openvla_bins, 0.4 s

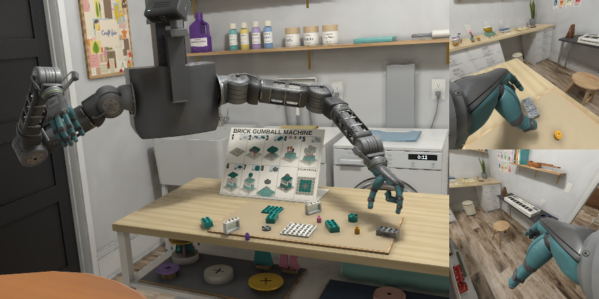R -439 -41 1512, 48 85 21, 6 21 -98, 96, tips 15 -12 123, 21 106 124, 4 106 125, -13 107 122. L 503 183 1595, -24 96 -14, -72 -9 68, 52, tips 15 -1 124, 15 -92 125, 6 -43 75, -10 -40 66. Base. Camera 645, -7 -97 -21

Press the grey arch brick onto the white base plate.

128 128 128 128 128 128 255 128 128 128 128 128 128 128 128 128 128 128 128 143 141 129 132 112 124 137 128 128 128 128 128 128 128 128 128 128 128 128 128 128 128
